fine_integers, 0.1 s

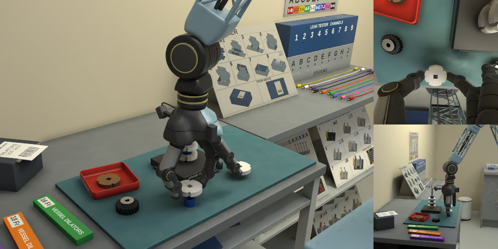R 506 140 59, 0 0 -100, 2 -100 0, 48, tips 0 -37 175, 30 111 168, 0 34 178, -30 113 167. Camera -60 639 505, 70 -60 -38, -65 -76 2
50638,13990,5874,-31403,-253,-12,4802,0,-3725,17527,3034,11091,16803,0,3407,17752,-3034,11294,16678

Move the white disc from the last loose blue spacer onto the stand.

51709,13259,10061,-31406,-252,16,3309,0,-2167,17143,3034,10391,17203,0,1044,17073,-3034,10793,17078
